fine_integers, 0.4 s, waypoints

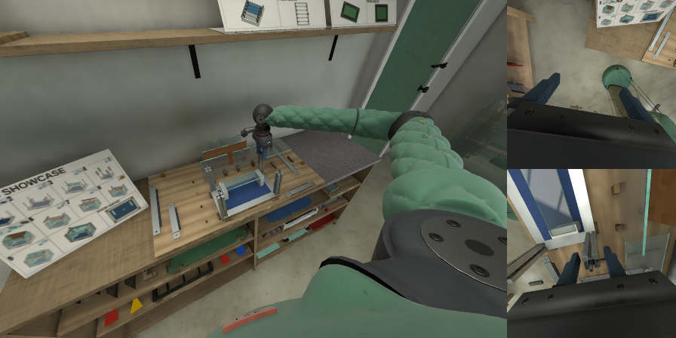R 704 -371 1011, 0 0 -100, 100 0 0, 44. L 496 602 1434, 0 0 -100, 0 -100 0, 110. Base. Head -27 43. Camera 133 -36 1540, 64 -33 -69, -45 -89 0
70388,-37120,101097,22164,22259,44,4384,49564,60167,143422,31397,0,-33,11000,0,0,0,-4695,7560

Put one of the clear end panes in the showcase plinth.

70438,-37130,103866,22176,22266,73,4384,49567,60133,143431,31405,3,-35,11000,1,-3,-5,-4672,7554
